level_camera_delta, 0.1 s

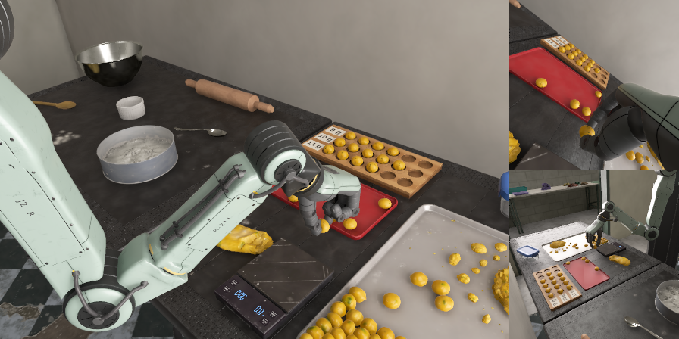R 91 532 593, 3 100 2, 75 -4 67, 4, tips 26 41 149, 27 76 150, 8 52 90, -13 48 80. Base. Camera 614, -4 56 83, 100 7 0

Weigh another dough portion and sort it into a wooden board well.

R462501471498493502498t500501499i500498500m500500500r500500500 B500500500
